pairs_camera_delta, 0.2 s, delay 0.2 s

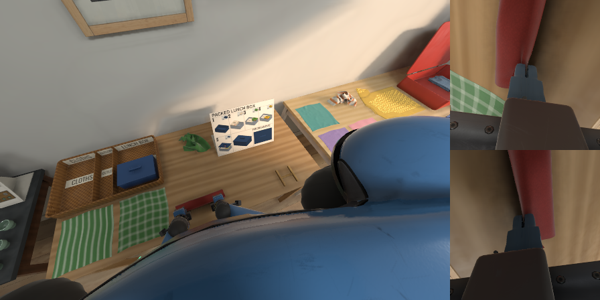R -41 283 848, -16 10 98, -32 -95 4, 2. L -223 339 813, -16 10 98, 32 95 -4, 2. Base. Camera 1661, 0 -52 -85

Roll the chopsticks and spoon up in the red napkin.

R: position x=+1 y=+1 z=+0 rotation rx=-0.2 ry=+0.2 rz=+0.0 grip=-1 | L: position x=+0 y=+2 z=+0 rotation rx=-0.2 ry=+0.0 rz=-0.1 grip=-1 | base forward=+0 left=+0 turn_left=+0.0
